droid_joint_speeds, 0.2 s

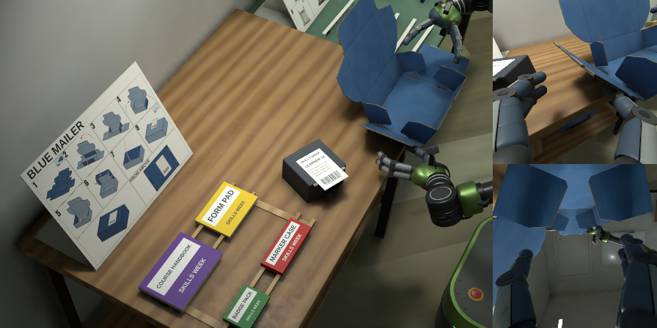R joints 16 8 73 81 -69 161, 532 -114 125, -10 95 -30, -99 -12 -4, 126, tips 0 -75 145, 12 74 147, -12 74 147. L joints 38 -11 82 70 -95 -23, 470 247 64, 90 -37 -22, -41 -89 -21, 86, tips 0 52 145, 12 -50 147, -12 -50 147. Torso joints 689. Base. Camera 159 1466 1444, 34 -55 -76, -85 -53 0

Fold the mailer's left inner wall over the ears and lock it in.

[-0.02, -0.09, -0.21, 0.35, 0.22, 0.12, 0.00, 0.000, 0.000, 0.000, 0.000, 0.000, 0.000, 0.000, 0.000, 0.000, 0.00, 0.00, 0.00, 0.00, 0.00, 0.00, 0.32, 0.000, 0.000, 0.000, 0.000, 0.000, 0.000, 0.000, 0.000, 0.000, 0.000, 0.000, 0.000, 0.00]
